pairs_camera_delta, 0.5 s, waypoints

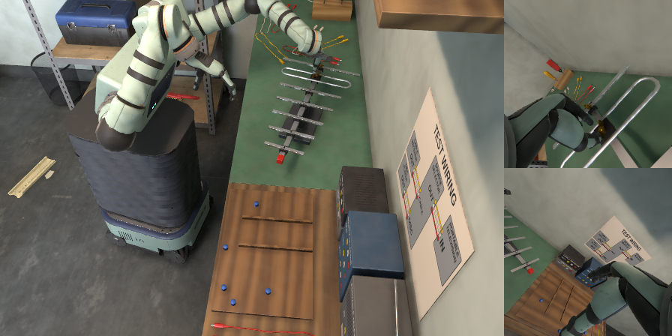R -95 -193 1066, 0 65 76, 95 23 -20, 81, tips 13 -10 103, 18 89 104, 3 90 105. L 245 -377 1624, 1 65 76, -39 70 -60, 8, tips 12 -24 105, 13 -54 105, 5 -37 63. Base. Camera 1134, -1 -65 -76

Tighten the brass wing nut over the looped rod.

R: position x=+0 y=+0 z=-1 rotation rx=+0.0 ry=+0.0 rz=-0.1 thumb thumb_x=+0 thumb_y=+0 thumb_z=+0 index index_x=+0 index_y=+0 index_z=+0 | L: position x=+2 y=-4 z=+14 rotation rx=-0.1 ry=-6.0 rz=-6.7 grip=-1 thumb thumb_x=+0 thumb_y=+0 thumb_z=-1 index index_x=+0 index_y=+0 index_z=+0 middle middle_x=+0 middle_y=+0 middle_z=+0 | base forward=+0 left=+0 turn_left=+0.0
